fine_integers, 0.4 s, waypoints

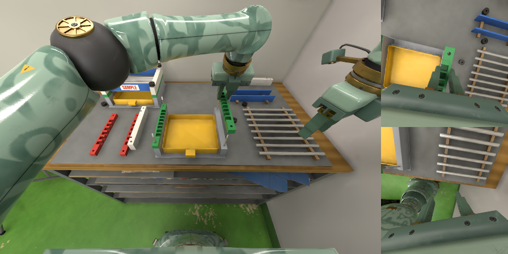R 375 -300 218, 0 0 -100, 35 -94 0, 50. L 562 -120 178, 26 0 -97, -1 -100 -1, 21. Base. Head 0 50. Camera 182 0 457, 64 0 -77, 0 -100 0
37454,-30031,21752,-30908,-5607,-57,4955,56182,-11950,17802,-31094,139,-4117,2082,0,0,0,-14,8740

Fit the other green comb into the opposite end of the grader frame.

37439,-30027,21761,-30910,-5608,-61,4955,56113,-11930,15298,-31178,121,-4119,1193,0,11,1,-16,8742
